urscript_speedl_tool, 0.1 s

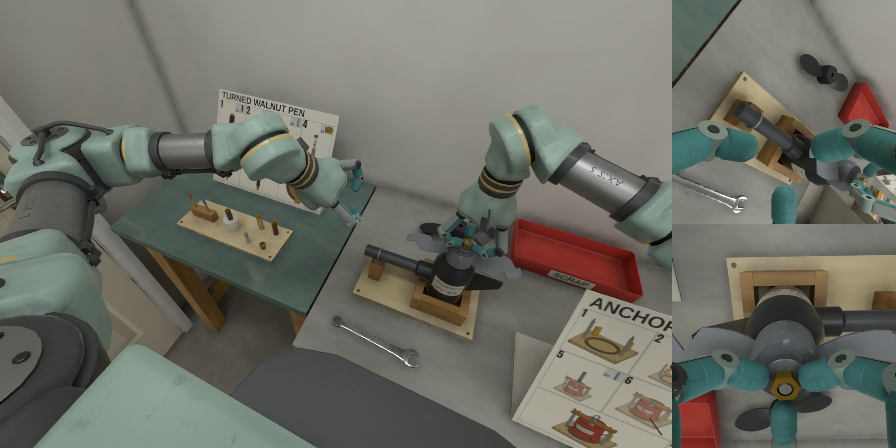R 258 473 368, 0 100 0, -57 0 82, 24, tips 0 -20 133, 17 10 133, -17 10 132. L 28 419 432, 53 77 35, 48 -61 63, 40, tips 0 28 132, 24 -14 133, -24 -14 132. Base. Head 25 48. Camera 698, 0 75 67, 100 0 0

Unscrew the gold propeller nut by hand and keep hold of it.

speedl(in_tool([-0.001, -0.003, -0.003, 0.01, 0.00, -0.04]), a=5) # right
rq_move(215) # right
set_thumb([0.000, 0.021, 0.004]) # right
set_index([-0.020, -0.011, 0.000]) # right
set_middle([0.018, -0.009, 0.000]) # right
speedl(in_tool([0.000, 0.000, 0.000, 0.00, 0.00, 0.00]), a=5) # left
rq_move(184) # left
set_thumb([0.000, 0.000, 0.000]) # left
set_index([0.000, 0.000, 0.000]) # left
set_middle([0.000, 0.000, 0.000]) # left
set_base([0.000, 0.000, 0.00])
set_head([0.00, 0.00])
